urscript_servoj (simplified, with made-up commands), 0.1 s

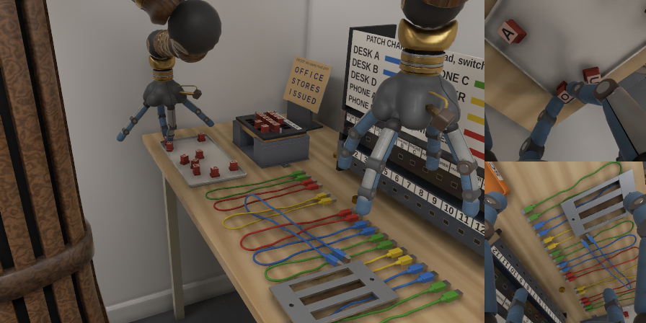R joints 100 91 -122 133 68 -66 -53, 359 -499 216, 0 0 -100, 0 100 0, 195, tips 0 -110 179, 109 0 179, 0 109 179, -109 0 179. L joints -58 55 123 114 -44 -80 2, 456 326 36, 0 0 -100, -30 -95 0, 13, tips 0 16 179, 145 0 158, 0 -17 179, -146 0 157. Torso joints 517. Camera -273 -792 550, 62 66 -42, 73 -69 0
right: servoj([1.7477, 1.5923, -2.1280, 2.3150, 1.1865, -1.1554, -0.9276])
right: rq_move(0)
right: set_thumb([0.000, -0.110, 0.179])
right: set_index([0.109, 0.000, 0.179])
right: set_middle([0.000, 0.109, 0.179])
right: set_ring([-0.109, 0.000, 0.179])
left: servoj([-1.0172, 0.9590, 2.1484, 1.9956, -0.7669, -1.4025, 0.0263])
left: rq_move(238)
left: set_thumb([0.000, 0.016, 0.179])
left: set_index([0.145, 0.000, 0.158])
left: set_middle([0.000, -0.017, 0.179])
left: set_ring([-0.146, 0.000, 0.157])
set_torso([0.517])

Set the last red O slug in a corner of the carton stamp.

left: rq_move(255)
left: set_thumb([0.000, 0.012, 0.177])
left: set_index([0.139, 0.000, 0.163])
left: set_middle([0.000, -0.013, 0.177])
left: set_ring([-0.140, 0.000, 0.162])
